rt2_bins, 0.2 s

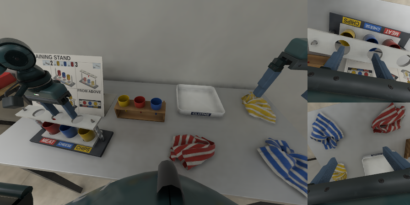R 375 -300 295, 0 0 -100, 0 100 0, 110. L 355 356 168, 1 -1 -100, 9 100 0, 66. Base. Head 6 43. Camera 112 8 478, 73 7 -68, 10 -100 0

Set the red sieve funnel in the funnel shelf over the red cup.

0 128 128 128 128 128 128 0 132 120 144 128 128 142 101 128 128 128 128 128
